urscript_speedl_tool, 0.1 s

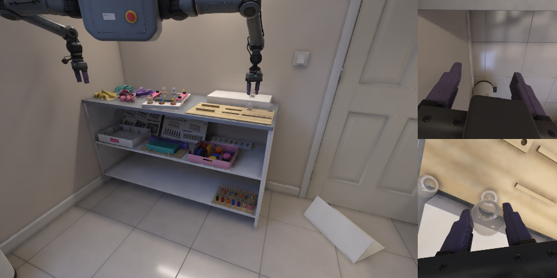R 286 293 1298, 0 100 0, -96 0 -26, 46. L -850 248 1394, 0 100 0, 86 0 -52, 76. Base. Camera 1239, 0 44 90, 100 -1 0

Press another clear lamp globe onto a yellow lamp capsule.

speedl(in_tool([-0.091, 0.220, -0.003, 0.01, -0.01, 0.17]), a=5) # right
rq_move(157) # right
speedl(in_tool([0.000, 0.000, 0.000, 0.00, 0.00, 0.00]), a=5) # left
rq_move(48) # left
set_base([0.000, 0.000, 0.00])
